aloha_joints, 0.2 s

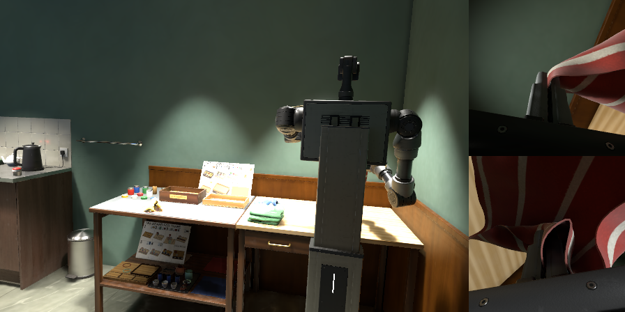R joints 17 7 -22 116 3 -69 -78, 620 -142 1149, 86 17 -47, 46 9 88, 2. L joints 76 7 -83 107 -9 -98 6, 625 -44 1332, 98 -5 -20, -20 -6 -98, 2. Torso joints 943. Base. Camera -1503 40 1423, 95 29 -12, 29 -96 3
[1.332, 0.118, -1.446, 1.871, -0.163, -1.705, 0.098, 0.02, 0.296, 0.119, -0.380, 2.027, 0.058, -1.203, -1.366, 0.02, 0.943, 0.000, 0.000, 0.000]

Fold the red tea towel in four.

[1.302, 0.178, -1.431, 1.913, -0.164, -1.674, 0.085, 0.03, 0.299, 0.122, -0.390, 2.026, 0.071, -1.204, -1.370, 0.03, 0.943, 0.000, 0.000, 0.000]
